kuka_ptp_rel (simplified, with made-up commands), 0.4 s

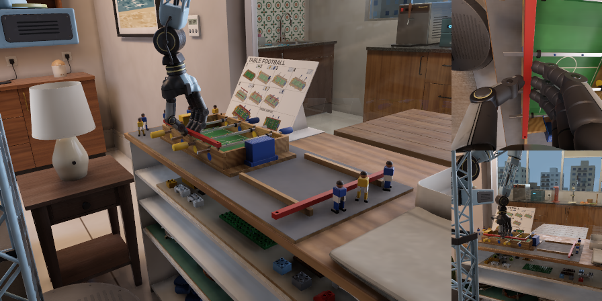R joints 16 54 15 138 30 -21 -40, 494 -5 100, 12 1 -99, 99 5 12, 7, tips 0 -15 175, 30 15 178, 0 15 178, -30 16 178. Torso joints 731. Base. Camera 53 -1098 420, 44 84 -32, 88 -48 -6

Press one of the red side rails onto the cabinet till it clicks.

PTP_REL {A1 0.12, A2 0.99, A3 0.01, A4 -0.48, A5 -0.37, A6 -0.50, A7 0.10}
GRIP(0.0)
